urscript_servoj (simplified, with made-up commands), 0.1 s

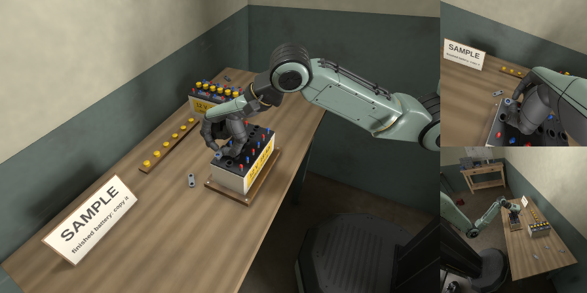R joints -26 1 119 -7 -81 39, 531 231 104, 2 30 -95, 99 -13 -2, 3, tips 22 39 129, 24 69 131, 8 54 76, -13 52 68. Torso joints 678. Base. Camera 279 571 539, 42 -58 -70, -85 -52 -9
servoj([-0.4598, 0.0139, 2.0684, -0.1290, -1.4092, 0.6765])
rq_move(248)
set_thumb([0.022, 0.039, 0.129])
set_index([0.024, 0.069, 0.131])
set_middle([0.008, 0.054, 0.076])
set_ring([-0.013, 0.052, 0.068])
set_torso([0.678])
set_base([0.000, 0.000, 0.0000])

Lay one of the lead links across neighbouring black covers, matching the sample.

servoj([-0.4582, 0.0084, 2.0567, -0.1256, -1.3911, 0.6736])
rq_move(254)
set_thumb([0.022, 0.046, 0.126])
set_index([0.026, 0.063, 0.128])
set_base([0.000, 0.000, -0.0001])
